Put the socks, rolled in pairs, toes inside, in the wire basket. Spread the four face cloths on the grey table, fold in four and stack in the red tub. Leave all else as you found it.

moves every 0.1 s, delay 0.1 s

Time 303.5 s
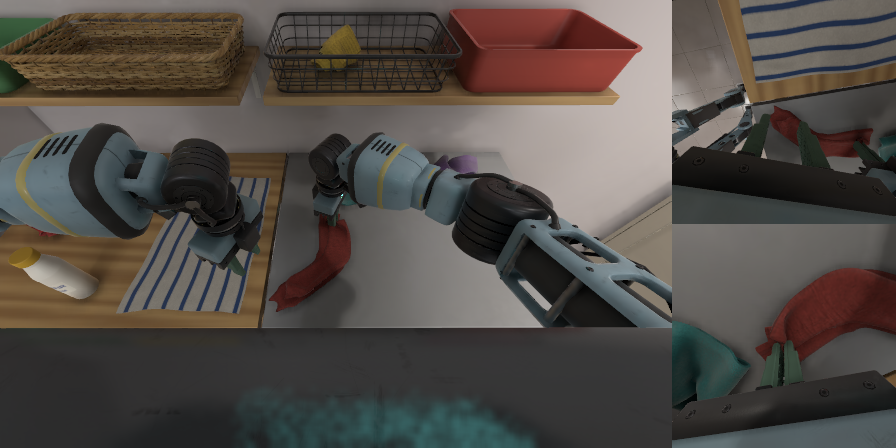C554 R502638355500600500460500408004e558570304 L460610310500600500540500592039e386550291 E500554

R491502501500497500500
R494505500
R497508500500498500500
hold
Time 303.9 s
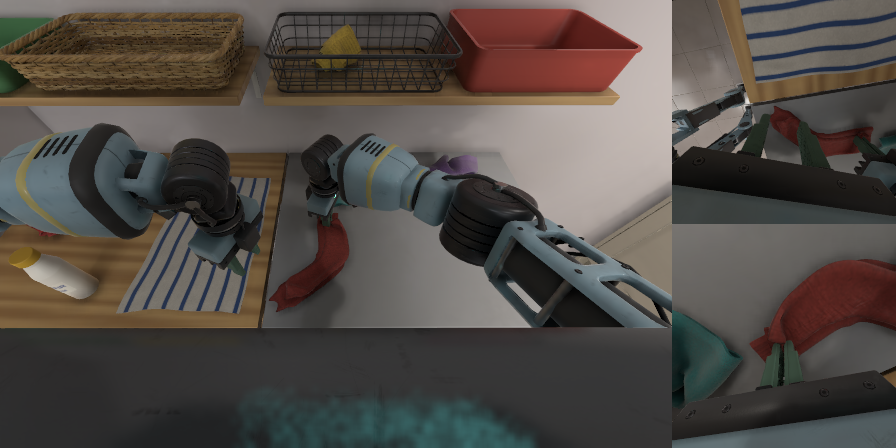C554 R498640355500600500463500407004e553570303 L461610310500600500540500592039e386550291 E500554

hold
hold
hold
R501501501500500500510
R501501501500500500518
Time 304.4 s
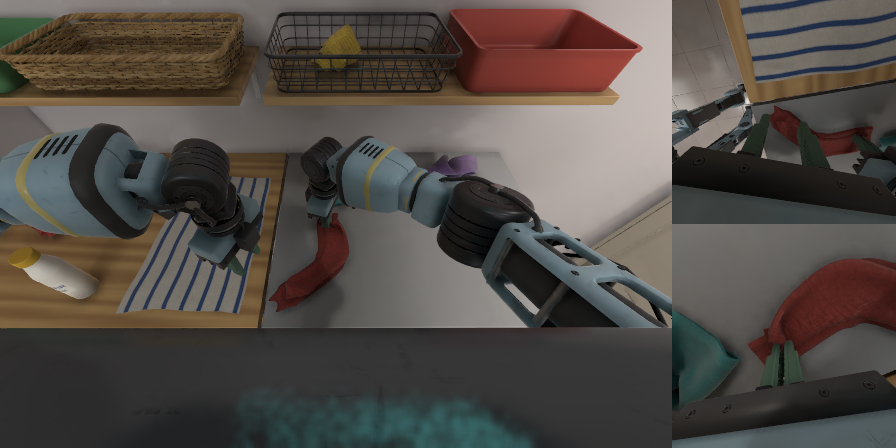C554 R498640355500600500464500407004e553571303 L460610310500600500540500592039e386550291 E500554

R501500501
R501500501500500500513
R501499500
R501499498500500500512
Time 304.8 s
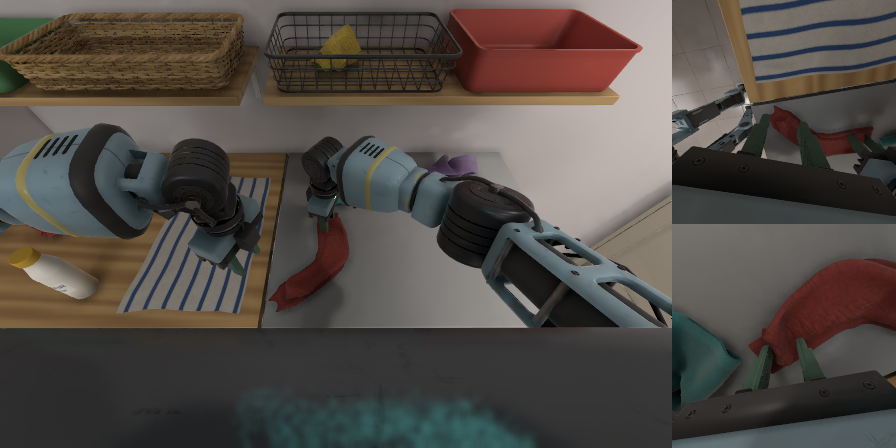C554 R499641356500600500464500407034e553571303 L460610310500600500540500592039e386550291 E500554

hold
R500500498
hold
hold
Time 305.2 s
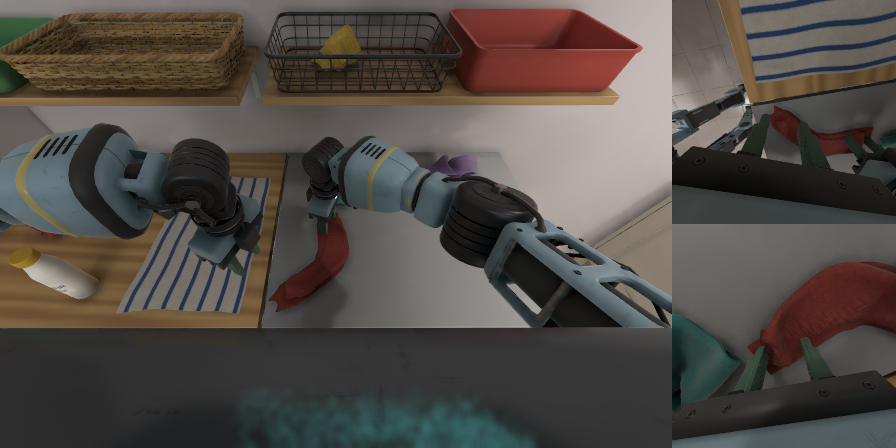C554 R499640355500600500464500407046e554571303 L460610310500600500540500592039e386550291 E500554

hold
R500501500
R500502500
R500503500
R500504500
R500504500500500500491
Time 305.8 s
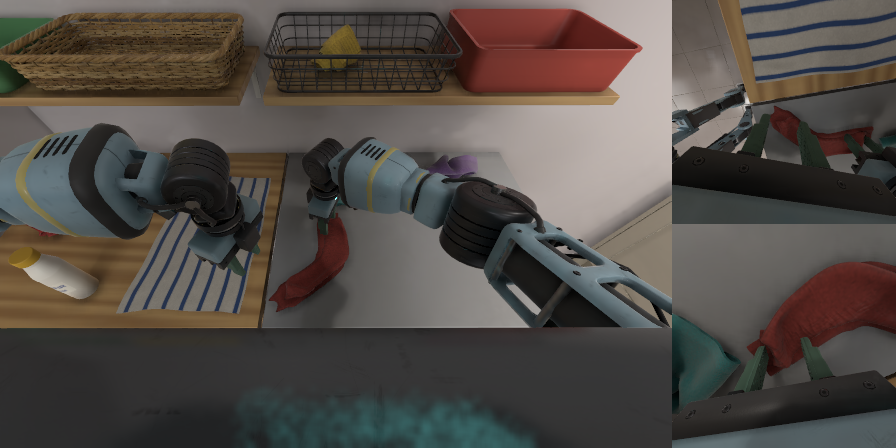C554 R499641355500600500464500407046e554571303 L460610310500600500540500592039e386550291 E500554

R500504499
R500504499
R500504500500500500503
R500504500500500500496
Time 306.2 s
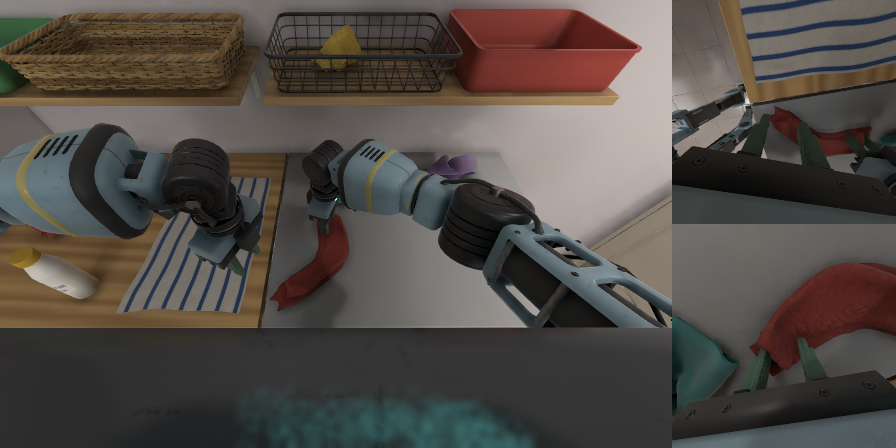C554 R499642355500600500464500407038e553572303 L460610310500600500540500592039e386550291 E500554

hold
R501503499
hold
R501504500499500500493
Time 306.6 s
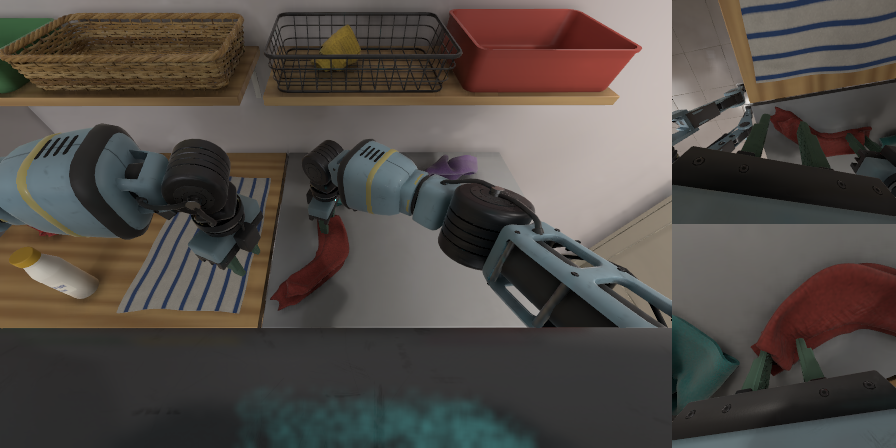C554 R499642355500600500464500407034e553572303 L460610310500600500540500592039e386550291 E500554

hold
R500503499
hold
R501504499500500499494
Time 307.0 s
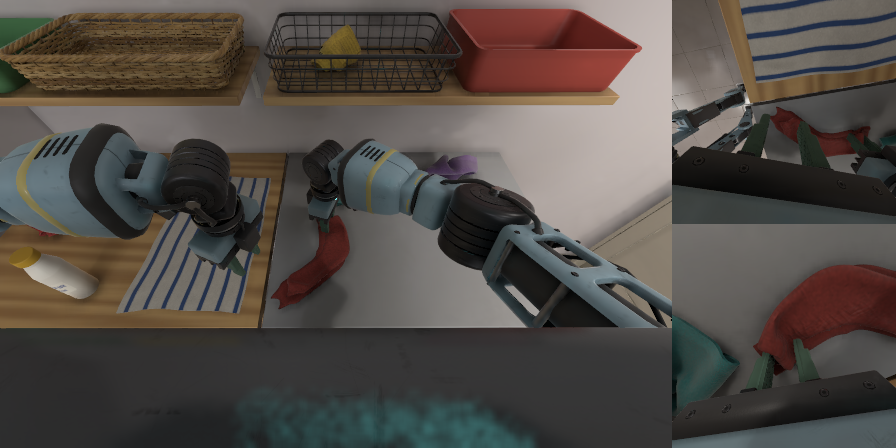C554 R499642355500600500464500407027e553572303 L460610310500600500540500592039e386550291 E500554

hold
hold
hold
R500503500500500500494
hold
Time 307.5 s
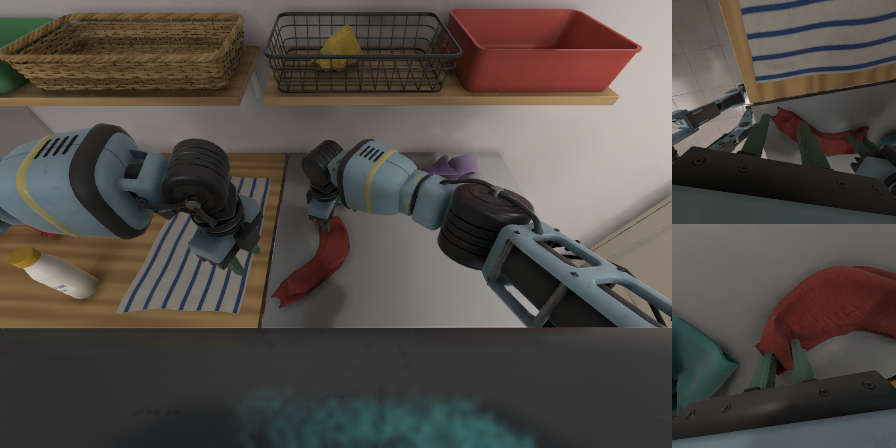C554 R499642355500600500464500407022e553572303 L460610310500600500540500592039e386550291 E500554

R501504499
hold
R500504499499500500494
hold
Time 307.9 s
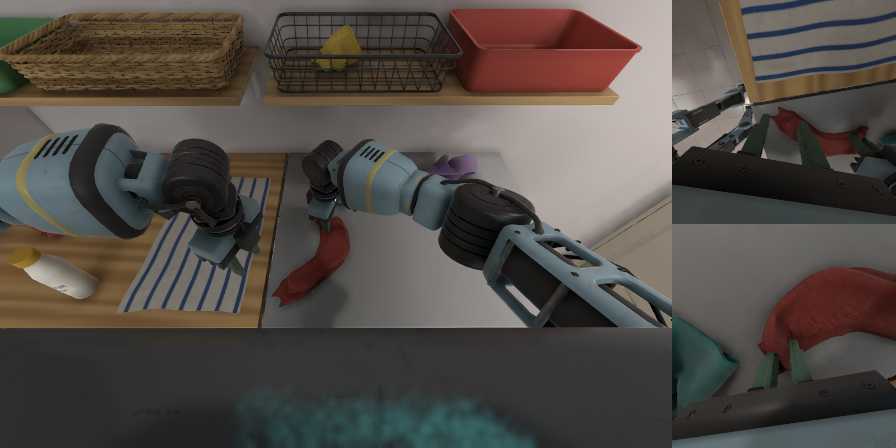C554 R499642355500600500464500407016e553572303 L460610310500600500540500592039e386550291 E500554

hold
hold
R501504500500500500495
hold
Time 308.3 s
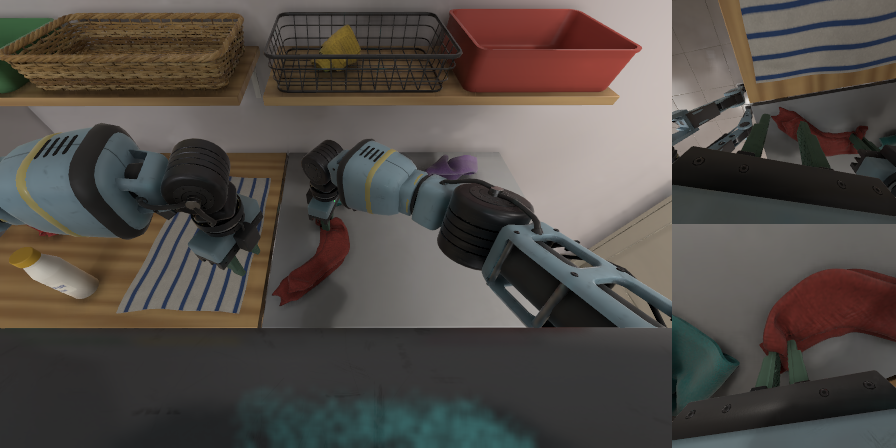C554 R499642355500600500464500407007e553572303 L460610310500600500540500592039e386550291 E500554

hold
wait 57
R500496499
R500490497
R499482495
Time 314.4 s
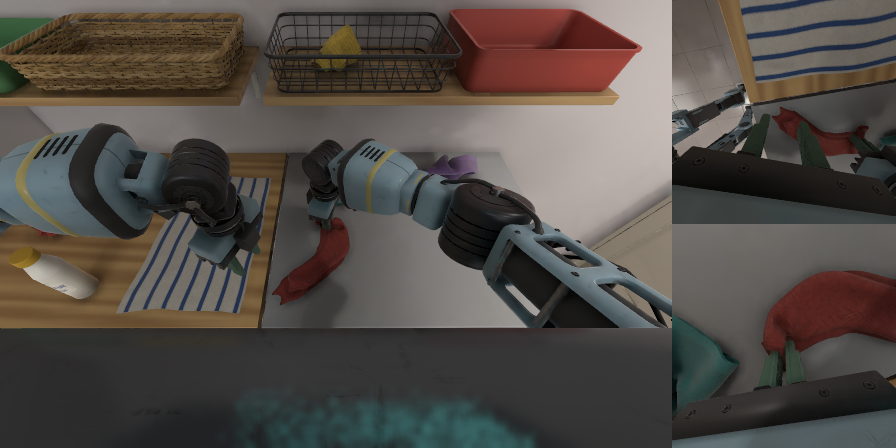C554 R499641354500600500464500407007e554571303 L460610310500600500540500592039e386550291 E500554

R499475493
R499473491
R499474490
R499474488
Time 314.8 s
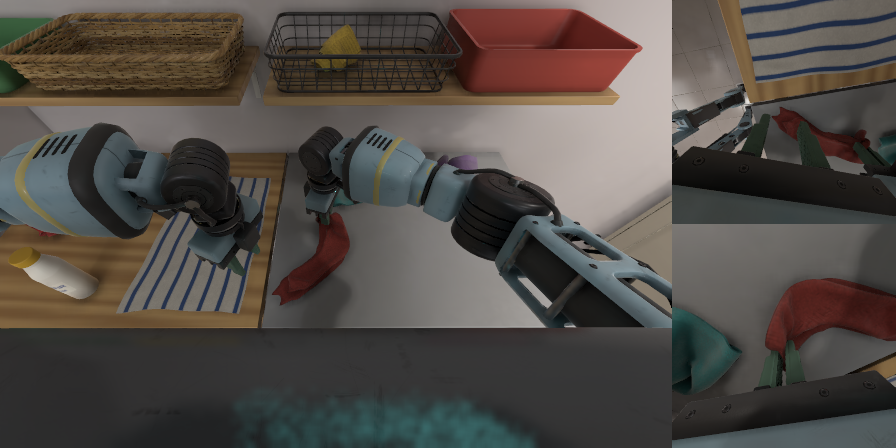C554 R498631351500600500464500407007e558568305 L460610310500600500540500592039e386550291 E500554

R498473486500499500500
R498471484500498500500e510487504
R498470483e509485504
R499470483499498500500
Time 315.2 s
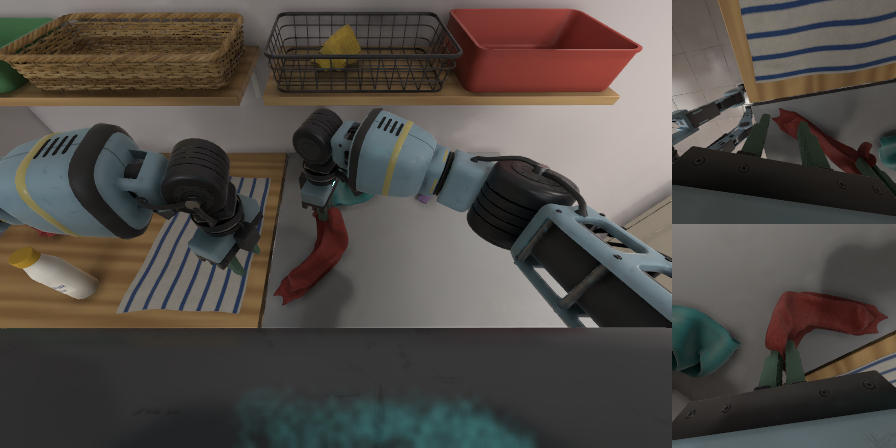C554 R497619345500600500465500406007e563564306 L460610310500600500540500592039e386550291 E500554

R498470483499497500500
R499470486
R499469487500497500500
R499469490500496500500
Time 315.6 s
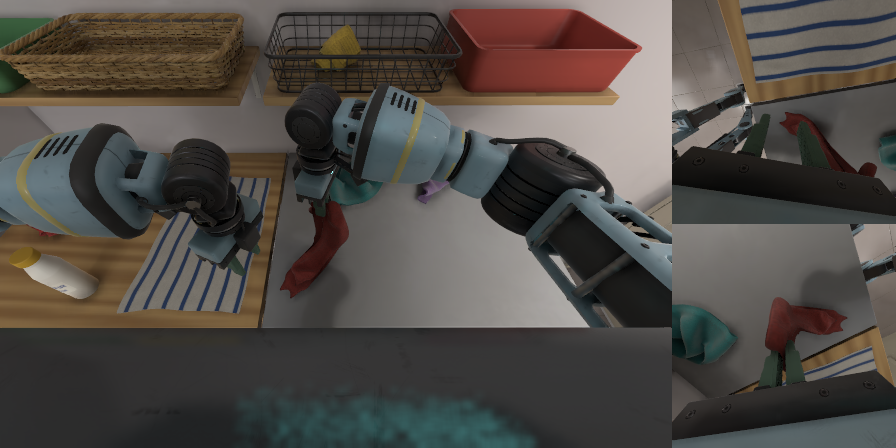C554 R496605338500600500468500405007e566558308 L460610310500600500540500592039e386550291 E500554

R500469492499495500500
R501469493499494500500e503473504
R502468493500493500500e504469503
R503467494500491499500e503472501
